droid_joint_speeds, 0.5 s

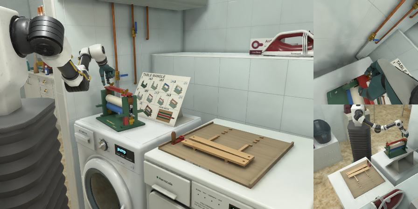R joints 51 3 66 -9 -82 17, 667 -296 1079, 1 0 -100, 94 -35 1, 24, tips 15 19 124, 15 73 125, 7 43 74, -10 40 66, -22 39 60. Torso joints 443. Base. Camera -779 -429 1306, 96 -12 -26, -13 -99 -2

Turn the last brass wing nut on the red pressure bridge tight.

[0.07, 0.01, -0.13, 0.01, 0.06, 0.00, 0.73, 0.000, 0.000, 0.000, -0.002, 0.005, 0.001, 0.000, 0.000, 0.000, 0.000, 0.000, 0.000, 0.000, 0.000, 0.000, 0.000, 0.000, 0.000, 0.000]
